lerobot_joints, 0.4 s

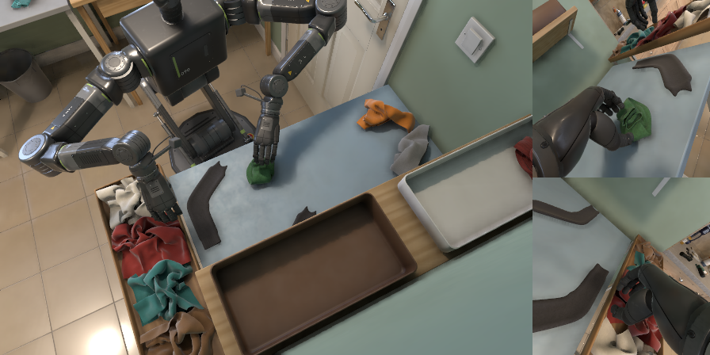R joints 91 72 -63 121 -114 88 -123, 478 -333 132, 0 0 -100, 98 -21 0, 30, tips 15 24 124, 21 69 125, 4 70 125, -12 70 121, -28 72 109. L joints 111 37 -107 119 51 -37 57, 478 -13 69, 18 -21 -96, -62 74 -27, 51, tips 15 -14 124, 21 -80 125, 4 -80 125, -12 -79 122, -28 -82 110. Torso joints 191. Base. Camera 902 -295 1043, -33 23 -92, 62 78 -3
{"right_j1.pos": 90.5, "right_j2.pos": 72.4, "right_j3.pos": -63.4, "right_j4.pos": 121.1, "right_j5.pos": -114.0, "right_j6.pos": 88.0, "right_j7.pos": -122.8, "right_grip.pos": 32, "right_thumb_x.pos": 15.1, "right_thumb_y.pos": 24.0, "right_thumb_z.pos": 124.0, "right_index_x.pos": 20.7, "right_index_y.pos": 68.8, "right_index_z.pos": 125.1, "right_middle_x.pos": 4.2, "right_middle_y.pos": 69.6, "right_middle_z.pos": 125.4, "right_ring_x.pos": -12.4, "right_ring_y.pos": 70.2, "right_ring_z.pos": 121.3, "right_little_x.pos": -27.7, "right_little_y.pos": 72.1, "right_little_z.pos": 109.0, "left_j1.pos": 110.9, "left_j2.pos": 36.7, "left_j3.pos": -106.8, "left_j4.pos": 119.4, "left_j5.pos": 50.8, "left_j6.pos": -36.8, "left_j7.pos": 56.9, "left_grip.pos": 53, "left_thumb_x.pos": 14.9, "left_thumb_y.pos": -14.2, "left_thumb_z.pos": 124.3, "left_index_x.pos": 21.2, "left_index_y.pos": -79.7, "left_index_z.pos": 125.2, "left_middle_x.pos": 4.0, "left_middle_y.pos": -79.8, "left_middle_z.pos": 125.5, "left_ring_x.pos": -12.3, "left_ring_y.pos": -79.3, "left_ring_z.pos": 121.9, "left_little_x.pos": -27.7, "left_little_y.pos": -82.0, "left_little_z.pos": 109.6, "t1.pos": 191.2, "forward.pos": 0.0, "left.pos": 0.0, "turn_left.pos": 0.0}

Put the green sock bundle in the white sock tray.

{"right_j1.pos": 90.5, "right_j2.pos": 72.4, "right_j3.pos": -63.4, "right_j4.pos": 121.2, "right_j5.pos": -114.0, "right_j6.pos": 88.0, "right_j7.pos": -122.8, "right_grip.pos": 31, "right_thumb_x.pos": 15.3, "right_thumb_y.pos": 23.9, "right_thumb_z.pos": 124.0, "right_index_x.pos": 20.8, "right_index_y.pos": 68.8, "right_index_z.pos": 125.1, "right_middle_x.pos": 4.2, "right_middle_y.pos": 69.5, "right_middle_z.pos": 125.5, "right_ring_x.pos": -12.4, "right_ring_y.pos": 70.2, "right_ring_z.pos": 121.3, "right_little_x.pos": -27.6, "right_little_y.pos": 72.3, "right_little_z.pos": 109.0, "left_j1.pos": 108.9, "left_j2.pos": 35.4, "left_j3.pos": -108.3, "left_j4.pos": 117.9, "left_j5.pos": 50.6, "left_j6.pos": -37.0, "left_j7.pos": 55.8, "left_grip.pos": 54, "left_thumb_x.pos": 15.0, "left_thumb_y.pos": -13.3, "left_thumb_z.pos": 124.3, "left_index_x.pos": 21.1, "left_index_y.pos": -80.4, "left_index_z.pos": 125.1, "left_middle_x.pos": 4.0, "left_middle_y.pos": -80.4, "left_middle_z.pos": 125.4, "left_ring_x.pos": -12.3, "left_ring_y.pos": -81.2, "left_ring_z.pos": 121.9, "left_little_x.pos": -27.7, "left_little_y.pos": -83.3, "left_little_z.pos": 109.6, "t1.pos": 191.4, "forward.pos": 0.2, "left.pos": 0.1, "turn_left.pos": 0.0}
